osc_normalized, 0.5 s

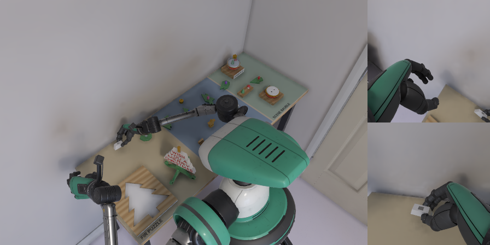R 673 126 52, 7 61 -79, 99 -11 1, 10, tips 15 34 124, 23 59 125, 6 59 126, -10 40 63, -21 39 56. L 482 369 283, 58 -41 -70, -58 -81 0, 40, tips 15 -19 124, 24 -74 125, 7 -74 125, -10 -40 66, -21 -39 60. Base. Camera -139 472 1235, 46 -43 -78, -68 -73 0

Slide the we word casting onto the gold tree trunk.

[-0.300, -0.118, 0.284, 0.008, 0.007, 0.579, 1.00, 0.000, 0.000, 0.000, 0.000, 0.000, 0.000, 0.000, 0.000, 0.000, 0.001, 0.006, -0.025, -0.003, 0.002, -0.014, 0.000, 0.000, 0.000, 0.000, 0.000, 0.000, 0.18, 0.000, 0.000, 0.000, 0.000, 0.000, 0.000, 0.000, 0.000, 0.000, 0.000, 0.000, 0.000, 0.000, 0.000, 0.000, 0.000, 0.000, 0.000]
